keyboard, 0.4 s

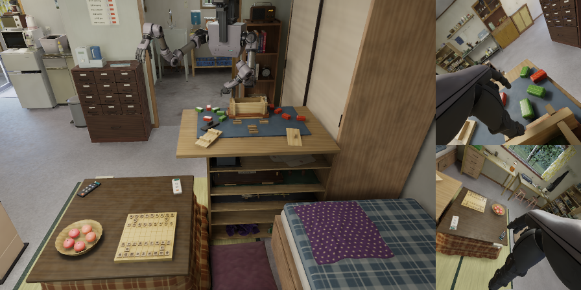R -523 523 2055, 0 100 0, -34 0 -94, 96, tips 15 -12 123, 26 105 124, 5 106 125, -16 106 122, -40 102 103. L 64 754 1910, -12 99 1, 99 12 3, 51, tips 15 -2 125, 25 -91 125, 5 -44 74, -11 -40 66, -27 -38 60. Base. Camera 914, 0 52 85, 100 1 0

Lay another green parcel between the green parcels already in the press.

L> a41 f70 s9 k1 e3 l5 x1
